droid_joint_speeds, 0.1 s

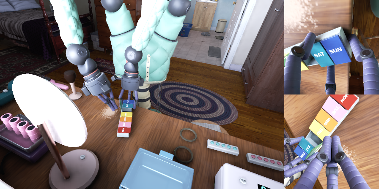R joints 4 45 16 97 27 21 77, 527 -54 842, 7 48 -87, 96 -26 -7, 2. L joints -19 25 68 78 98 -19 13, 421 -17 777, 20 -7 -98, -97 -12 -19, 60. Torso joints 265. Camera 999 110 1274, -80 -8 -59, -13 99 4

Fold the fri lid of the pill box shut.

[0.01, -0.24, 0.23, 0.27, 0.37, -0.10, -0.42, 1.00, 0.00, 0.00, 0.00, 0.00, 0.00, 0.00, 0.00, 0.45, 0.000]
